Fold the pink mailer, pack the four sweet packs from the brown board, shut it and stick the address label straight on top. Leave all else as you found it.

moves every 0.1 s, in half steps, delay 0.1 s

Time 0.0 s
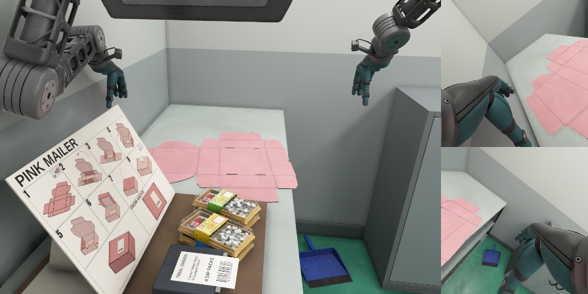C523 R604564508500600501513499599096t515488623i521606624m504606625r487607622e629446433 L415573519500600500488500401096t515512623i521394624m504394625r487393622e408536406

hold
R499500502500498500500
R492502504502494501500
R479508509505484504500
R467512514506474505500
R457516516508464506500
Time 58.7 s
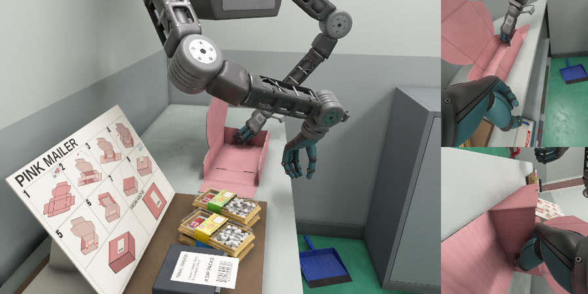C523 R518631576433572517477502403000t504542622i521553625m506554625r488555621e602519590 L560615473514597481555476420021t515472624i521435625m504435625r487435621e483531441

L500500497
L498500499500500500500
hold
Lt514493500i501489502m500495502r500499501
Lt538477493i503463498m499478506r499487503
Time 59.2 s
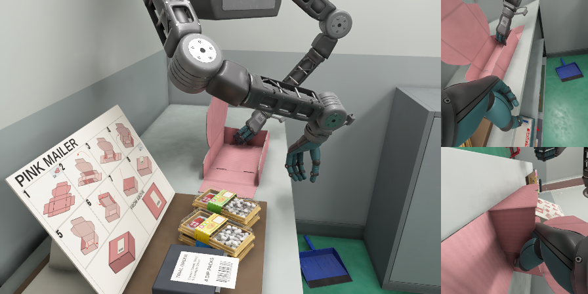C523 R518631576433572517477502403000t504542622i521553625m506554625r488555621e602519590 L561615473514597480554476419022t518471624i521433626m504435625r487435621e483531441

Lt549459478i504439486m499438497r498466502
Lt537446462i505437473m500426482r496439489
Lt505444456i503463479m501437471r496435474
Lt491463469i502484487m501468477
Lt492482484i501492492r499482485
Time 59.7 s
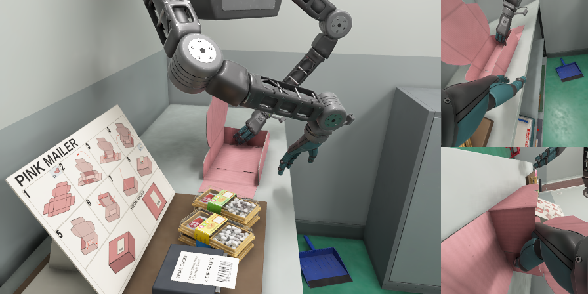C523 R518631576433572517477502403000t504542622i521553625m506554625r488555621e602519590 L560615473514597480554476419031t563403579i526363603m504350605r483361604e483531441

Lt494494495r500495494
Lt496497499m500499499
Li500499498r500498498
L500500500e511486491
Le518472481
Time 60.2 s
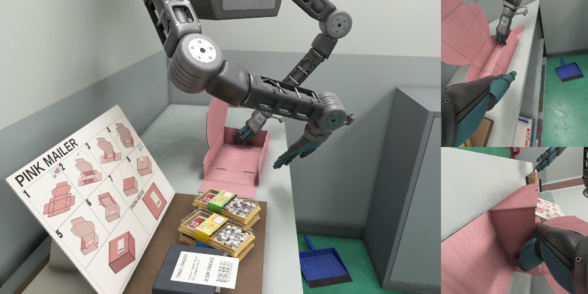C523 R518631576433572517477502403000t504542622i521553625m506554625r488555621e602519590 L560615473514597480554476419029t556396574i527357597m504347602r482355597e484530440

Lt501500500e518468479
L495500496499502502500
Le506490492
Lt499500500
hold
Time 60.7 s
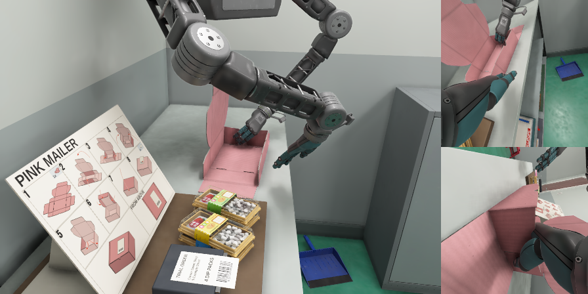C523 R518631576433572517477502403000t504542622i521553625m506554625r488555621e602519590 L560615473514597479553475419030t558397574i527357597m504347602r482355597e487525437

hold
hold
L477528512500510500500t497499500
L451552524500522500500t499500500
L427550524502530501500t501500500
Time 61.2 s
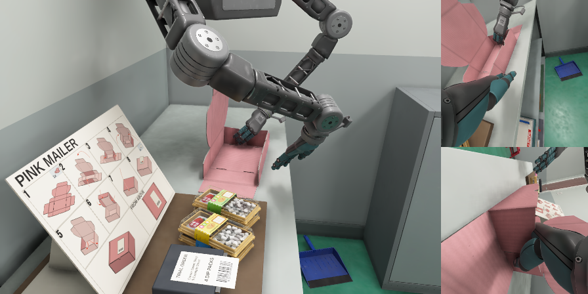C523 R518631576433572517477502403000t504542622i521553625m506554625r488555621e602519590 L555621476512597479547476415029t555396574i527357597m504347602r482355597e483527437

L423526511501532498500t501500500
L416512503500532500500
L415504501500534500500
L420500505500534500500
L424498509500534500500
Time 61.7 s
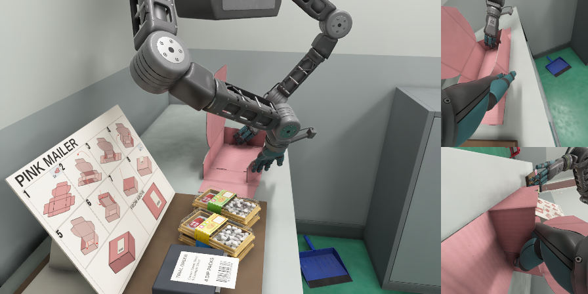C523 R518631576433572517477502403000t504542622i521553625m506554625r488555621e602519590 L534624478505597476518476405029t556396574i527357597m504347602r484355598e462528431

L430498517502534501500r498500499
L435498524502536501500
L443498530500536500500e437504507
L447498534500534500500e441508513
L455498541500534500500m499499498
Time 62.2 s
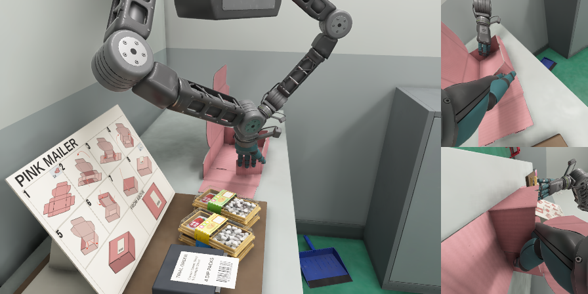C523 R518631576433572517477502403000t504542622i521553625m506554625r488555621e602519590 L517623485497597477486476404029t556396574i527357597m505348603r482356597e445529431

L464498546500534500500m499498498
L473500553500536500500
L481502560500536500500r501500500
L491502563500534500500m498498497
L499500562500534500500
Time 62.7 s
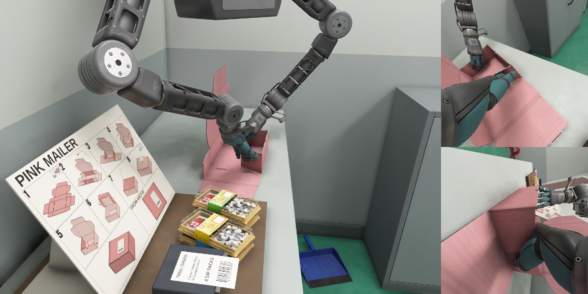C523 R518631576433572517477502403000t504542622i521553625m506554625r488555621e602519590 L511623500489597479456476414029t556396574i527357597m504346602r482356597e437535439

L518500560500536500500i500501501m500499499
L526500546500532500500m501500501
R502524501 L497496495500512500500e485502508
L454492440497488500500
L433492406496476502500m500501501
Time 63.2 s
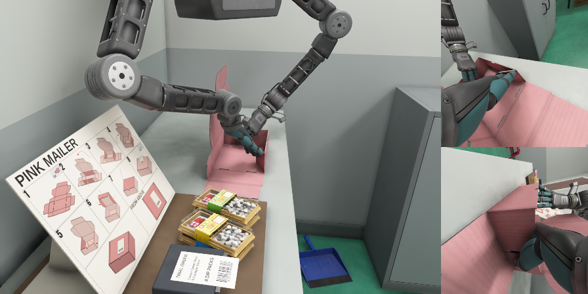C523 R518631576433572517477502403000t504542622i521553625m506554625r488556621e602519590 L509622504486597480443476422029t556396574i527359598m504346602r483356597e433537444

L440494404497474503500i500498499
L447498402497472503500
L449500399497470500500i500499499
L440502404497474500500e463434463
L428502415496478502500
